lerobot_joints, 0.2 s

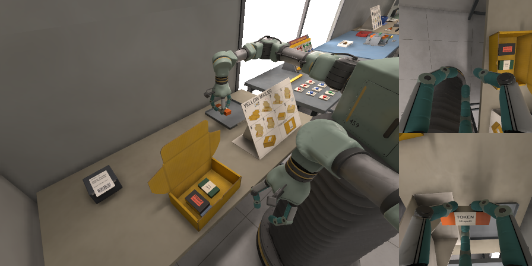R joints 101 68 -101 102 -121 107 -90, 457 -421 202, 0 -1 -100, -1 -100 1, 37, tips 0 -25 146, 20 9 145, -28 16 147. L joints 108 36 -104 128 -126 95 39, 444 134 229, 28 1 -96, 87 -42 25, 36, tips 0 26 147, 22 -13 146, -22 -13 146. Torso joints 396. Base. Camera 626 357 703, -5 -77 -64, -99 11 -6
{"right_j1.pos": 101.4, "right_j2.pos": 68.0, "right_j3.pos": -101.5, "right_j4.pos": 101.5, "right_j5.pos": -120.6, "right_j6.pos": 107.1, "right_j7.pos": -90.3, "right_grip.pos": 26, "right_thumb_x.pos": 0.0, "right_thumb_y.pos": -25.3, "right_thumb_z.pos": 145.5, "right_index_x.pos": 20.5, "right_index_y.pos": 8.9, "right_index_z.pos": 144.6, "right_middle_x.pos": -27.8, "right_middle_y.pos": 15.6, "right_middle_z.pos": 147.0, "left_j1.pos": 107.6, "left_j2.pos": 35.6, "left_j3.pos": -104.3, "left_j4.pos": 127.7, "left_j5.pos": -126.0, "left_j6.pos": 94.9, "left_j7.pos": 39.4, "left_grip.pos": 25, "left_thumb_x.pos": 0.0, "left_thumb_y.pos": 26.0, "left_thumb_z.pos": 146.6, "left_index_x.pos": 22.3, "left_index_y.pos": -12.9, "left_index_z.pos": 146.5, "left_middle_x.pos": -22.2, "left_middle_y.pos": -12.6, "left_middle_z.pos": 146.2, "t1.pos": 396.4, "forward.pos": 0.0, "left.pos": 0.0, "turn_left.pos": 0.0}

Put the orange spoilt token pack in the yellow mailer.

{"right_j1.pos": 103.6, "right_j2.pos": 61.0, "right_j3.pos": -99.0, "right_j4.pos": 103.7, "right_j5.pos": -119.1, "right_j6.pos": 110.8, "right_j7.pos": -83.8, "right_grip.pos": 16, "right_thumb_x.pos": 0.0, "right_thumb_y.pos": -18.4, "right_thumb_z.pos": 143.3, "right_index_x.pos": 10.1, "right_index_y.pos": 8.4, "right_index_z.pos": 141.4, "right_middle_x.pos": -10.8, "right_middle_y.pos": 5.8, "right_middle_z.pos": 140.1, "left_j1.pos": 107.7, "left_j2.pos": 35.5, "left_j3.pos": -104.2, "left_j4.pos": 127.7, "left_j5.pos": -126.0, "left_j6.pos": 94.9, "left_j7.pos": 39.4, "left_grip.pos": 26, "left_thumb_x.pos": 0.0, "left_thumb_y.pos": 26.1, "left_thumb_z.pos": 146.6, "left_index_x.pos": 22.7, "left_index_y.pos": -13.2, "left_index_z.pos": 146.4, "left_middle_x.pos": -22.1, "left_middle_y.pos": -13.4, "left_middle_z.pos": 146.1, "t1.pos": 396.4, "forward.pos": 0.0, "left.pos": 0.1, "turn_left.pos": 0.0}
